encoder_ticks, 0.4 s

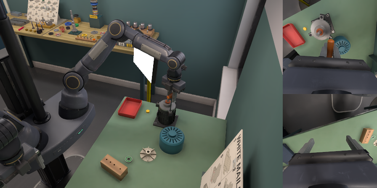R joints 2 -6 0 117 -22 70 5, 318 -289 1082, 0 0 -100, 0 100 0, 110. L joints 29 34 25 71 -35 77 -104, 530 387 1037, 0 0 -100, 97 -24 0, 15. Torso joints 547. Camera 841 -414 1751, -41 66 -63, 85 52 0
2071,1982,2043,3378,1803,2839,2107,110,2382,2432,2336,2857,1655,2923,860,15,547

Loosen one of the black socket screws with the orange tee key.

2071,1982,2043,3377,1803,2840,2107,110,2308,2420,2211,2858,1723,2899,1452,0,547
